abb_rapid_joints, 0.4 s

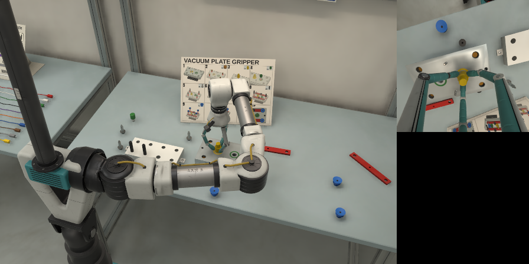R joints 96 76 -84 101 -88 97 160, 473 -388 104, 0 0 -100, 70 71 0, 21, tips 0 -17 198, 15 8 198, -14 8 198. Torso joints 307. Base. Camera -611 -688 1246, 69 24 -68, 31 -95 -2
MoveAbsJ [95.6,75.6,-84.1,101.2,-88.5,97.2,160.4], vmax, fine, tool0;
g_MoveTo 20.7;
Set_thumb [0.0,-16.9,197.9];
Set_index [14.9,8.4,198.1];
Set_middle [-13.9,8.5,198.3];
Set_torso [307.4];
Set_base [0.0,0.0,0.0];

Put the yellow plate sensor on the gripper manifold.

MoveAbsJ [95.3,75.5,-83.8,101.0,-88.5,97.3,169.1], vmax, fine, tool0;
g_MoveTo 5.7;
Set_thumb [0.0,-2.1,193.5];
Set_index [-7.5,-2.1,189.1];
Set_middle [5.6,-5.6,189.8];
